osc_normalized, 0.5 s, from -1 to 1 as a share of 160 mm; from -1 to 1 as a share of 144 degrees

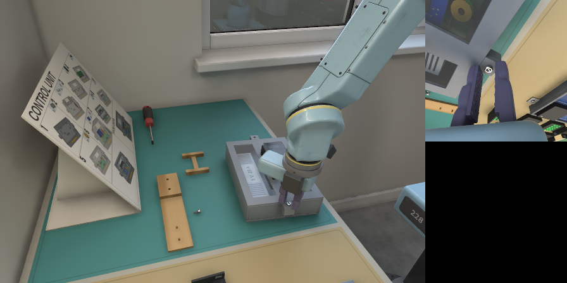R 476 -94 68, 0 0 -100, -63 77 0, 16. Base. Camera 738 264 495, -21 -80 -57, -97 25 1

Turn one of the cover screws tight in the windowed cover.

[-0.012, -0.044, 0.002, -0.001, -0.002, 0.409, 0.55, 0.000, 0.000, 0.000]
